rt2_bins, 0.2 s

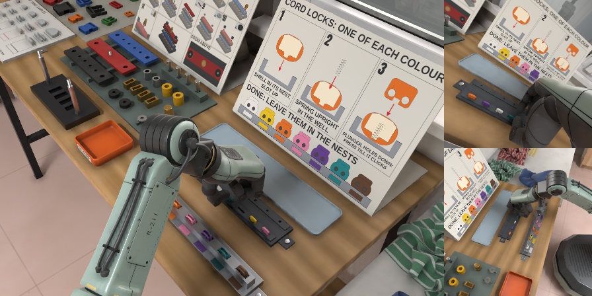R 662 15 30, -1 0 -100, 88 -47 0, 0, tips 22 42 128, 24 71 131, 8 52 90, -13 49 80. Base. Camera 162 -255 713, 62 36 -70, 49 -87 -1

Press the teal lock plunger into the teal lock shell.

0 132 130 125 128 128 128 254 128 128 128 128 128 128 128 128 128 128 128 128 128 128 128
